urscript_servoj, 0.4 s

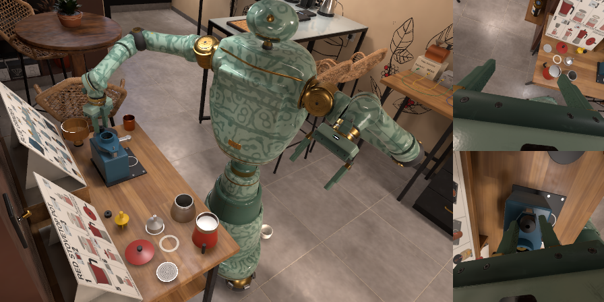R joints 66 82 -78 97 110 -88 -54, 388 -499 182, 1 0 -100, -100 -9 -1, 36. L joints 9 79 31 136 123 -103 -119, 378 342 463, 62 -22 -75, -29 -96 4, 110. Torso joints 419. Base. Camera 1052 425 1005, -69 -35 -63, -54 83 14
servoj([1.1473, 1.4231, -1.3652, 1.6868, 1.9227, -1.5435, -0.9430]) # right
rq_move(172) # right
servoj([0.1607, 1.3775, 0.5330, 2.3734, 2.1470, -1.8036, -2.0844]) # left
rq_move(0) # left
set_torso([0.419])
set_base([0.000, 0.000, 0.0000])

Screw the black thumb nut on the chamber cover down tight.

servoj([1.0926, 1.4179, -1.3002, 1.6856, 1.9193, -1.5642, -1.9001]) # right
servoj([0.1604, 1.3768, 0.5339, 2.3737, 2.1475, -1.8047, -2.0839]) # left
set_base([0.000, 0.000, -0.0001])
